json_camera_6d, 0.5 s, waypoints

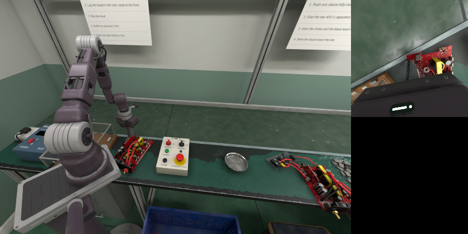R -269 112 857, 0 79 61, 92 23 -31, 6. Camera 1400, 0 -79 -61
{"arm": {"position": [-0.269, 0.112, 0.857], "rotation": [0.387, -0.561, 0.732, 0.922, 0.234, -0.308], "gripper": 0.006}}

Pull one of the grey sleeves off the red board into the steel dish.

{"arm": {"position": [-0.268, 0.111, 0.856], "rotation": [0.389, -0.558, 0.733, 0.921, 0.239, -0.307], "gripper": 0.000}}
